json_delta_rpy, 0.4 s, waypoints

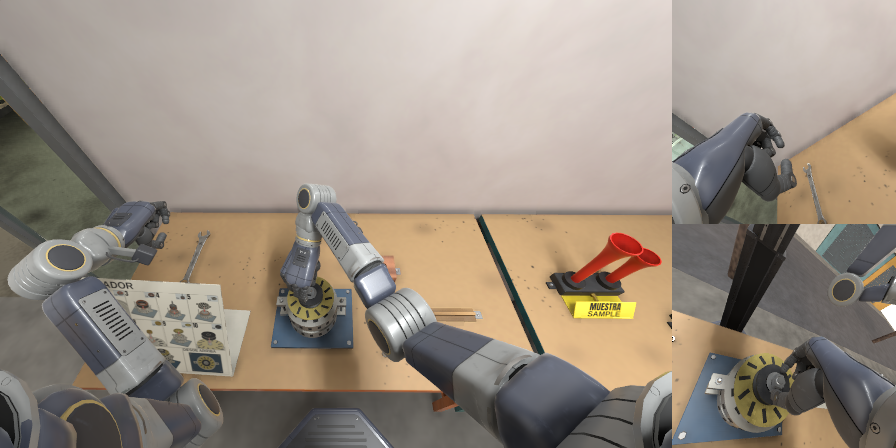R 417 70 187, -1 -1 -100, -94 35 0, 16, tips 14 25 124, 15 69 125, 6 44 74, -10 40 66, -21 39 60. L 493 390 331, 41 0 -91, -91 0 -41, 9, tips 17 -30 106, 18 -64 108, 7 -44 74, -10 -40 66, -21 -39 60. Base. Head 0 50. Camera 111 2 810, 64 0 -77, 0 -100 0

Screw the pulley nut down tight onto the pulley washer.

{"right": {"position": {"x": -0.2, "y": 0.3, "z": -2.3}, "rotation": {"roll": 0.4, "pitch": -0.4, "yaw": -2.3}, "grip": 0.07, "thumb": {"thumb_x": 0.6, "thumb_y": 7.8, "thumb_z": 0.0}, "index": {"index_x": 0.1, "index_y": -4.9, "index_z": 0.1}, "middle": {"middle_x": -0.1, "middle_y": 0.4, "middle_z": 0.2}, "ring": {"ring_x": 0.0, "ring_y": 0.2, "ring_z": 0.0}, "little": {"little_x": 0.8, "little_y": 0.5, "little_z": 0.1}}, "left": {"position": {"x": 0.2, "y": 0.1, "z": -0.1}, "thumb": {"thumb_x": 0.0, "thumb_y": 0.2, "thumb_z": 0.0}, "index": {"index_x": 0.0, "index_y": -0.1, "index_z": 0.0}, "middle": {"middle_x": 0.0, "middle_y": 0.0, "middle_z": 0.1}, "ring": {"ring_x": -0.8, "ring_y": -0.1, "ring_z": -0.1}, "little": {"little_x": 0.4, "little_y": -0.5, "little_z": 0.0}}, "base": {"forward": 0.1, "left": 0.0, "turn_left": 0.0}}
